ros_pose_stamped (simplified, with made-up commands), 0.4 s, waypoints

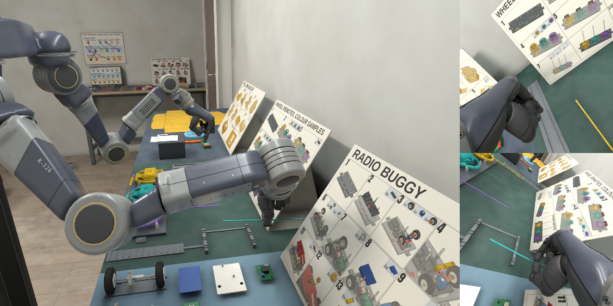R 602 -180 78, 2 8 -100, 23 97 9, 0, tips 17 38 106, 19 52 108, 7 45 63, -10 42 56, -22 42 51. L 506 333 123, 0 0 -100, -100 1 0, 0, tips 21 -44 80, 18 -47 124, 6 -43 75, -10 -40 66, -22 -39 60. Base. Camera 425 -783 473, 15 93 -34, 99 -16 -2
right_pose: {position: {x: 0.6020, y: -0.1803, z: 0.0777}, orientation: {x: 0.118, y: 0.992, z: 0.043, w: 0.003}}
right_gripper: {position: 0.0000}
right_thumb: {thumb_x: 0.0173, thumb_y: 0.0376, thumb_z: 0.1060}
right_index: {index_x: 0.0191, index_y: 0.0515, index_z: 0.1078}
right_middle: {middle_x: 0.0069, middle_y: 0.0446, middle_z: 0.0631}
right_ring: {ring_x: -0.0103, ring_y: 0.0419, ring_z: 0.0562}
right_little: {little_x: -0.0219, little_y: 0.0416, little_z: 0.0512}
left_pose: {position: {x: 0.5064, y: 0.3328, z: 0.1234}, orientation: {x: 0.704, y: -0.710, z: 0.000, w: 0.000}}
left_gripper: {position: 0.0000}
left_thumb: {thumb_x: 0.0208, thumb_y: -0.0441, thumb_z: 0.0804}
left_index: {index_x: 0.0177, index_y: -0.0472, index_z: 0.1244}
left_middle: {middle_x: 0.0061, middle_y: -0.0433, middle_z: 0.0747}
left_ring: {ring_x: -0.0098, ring_y: -0.0398, ring_z: 0.0660}
left_little: {little_x: -0.0223, little_y: -0.0386, little_z: 0.0599}
base: {forward: 0.0000, left: 0.0000, turn_left: 0.000}

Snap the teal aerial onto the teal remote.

right_pose: {position: {x: 0.6016, y: -0.1802, z: 0.0994}, orientation: {x: 0.118, y: 0.992, z: 0.043, w: 0.002}}
right_gripper: {position: 0.0003}
right_thumb: {thumb_x: 0.0183, thumb_y: 0.0467, thumb_z: 0.1011}
right_index: {index_x: 0.0212, index_y: 0.0428, index_z: 0.1020}
right_middle: {middle_x: 0.0068, middle_y: 0.0444, middle_z: 0.0633}
right_ring: {ring_x: -0.0102, ring_y: 0.0434, ring_z: 0.0556}
right_little: {little_x: -0.0217, little_y: 0.0422, little_z: 0.0505}
left_pose: {position: {x: 0.5064, y: 0.3329, z: 0.1232}, orientation: {x: 0.704, y: -0.710, z: 0.000, w: 0.000}}
left_thumb: {thumb_x: 0.0212, thumb_y: -0.0437, thumb_z: 0.0804}
left_index: {index_x: 0.0169, index_y: -0.0480, index_z: 0.1245}
left_middle: {middle_x: 0.0058, middle_y: -0.0428, middle_z: 0.0749}
left_ring: {ring_x: -0.0098, ring_y: -0.0398, ring_z: 0.0659}
left_little: {little_x: -0.0218, little_y: -0.0386, little_z: 0.0596}
